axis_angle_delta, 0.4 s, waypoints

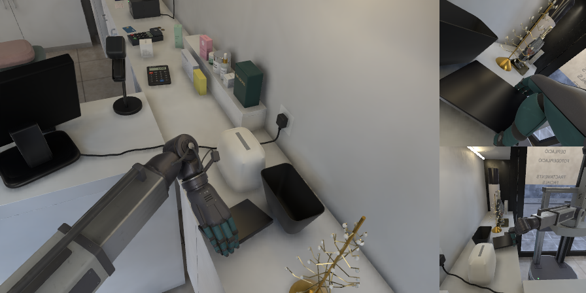R 291 -563 48, -17 -5 -98, -96 -24 18, 93, tips 15 -6 123, 21 107 117, 4 108 120, -12 109 117, -28 102 98. Camera -75 -385 727, 66 -30 -69, -39 -92 3

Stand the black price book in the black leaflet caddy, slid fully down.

position: -0.8 0.9 4.1; rotation: -0.09 0.67 0.73 22.7; gripper: 8.4; thumb: 0.0 3.8 -0.3; index: -0.1 -2.5 0.4; middle: 0.1 -1.2 0.2; ring: 0.0 -0.8 0.3; little: 0.0 0.0 0.0
